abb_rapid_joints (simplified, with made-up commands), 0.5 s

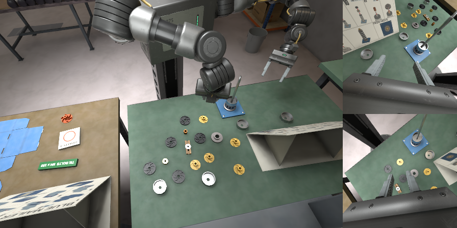R joints 125 11 -124 92 -45 53 -141, 490 -54 273, -32 24 -92, 61 79 -1, 34. L joints 109 85 -116 125 -40 12 -107, 443 350 174, 36 -61 -70, -86 -51 0, 76. Torso joints 675. Base. Camera 845 -352 790, -55 20 -81, 41 91 -5
T_ROB_R: MoveAbsJ [124.6,10.5,-124.3,91.8,-44.7,53.4,-141.2], v10, fine, tool0;
T_ROB_R: g_MoveTo 34.0;
T_ROB_L: MoveAbsJ [109.0,85.1,-116.2,124.7,-40.2,12.3,-106.7], v10, fine, tool0;
T_ROB_L: g_MoveTo 76.0;
Set_torso [675.5];
Set_base [0.0,0.0,0.0];

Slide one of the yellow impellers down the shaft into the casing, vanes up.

T_ROB_R: MoveAbsJ [106.1,8.7,-123.4,72.5,-39.0,51.8,-134.6], v300, fine, tool0;
T_ROB_L: MoveAbsJ [112.8,94.7,-107.3,120.2,-51.2,9.8,-98.2], v300, fine, tool0;
Set_base [-0.1,0.0,0.0];
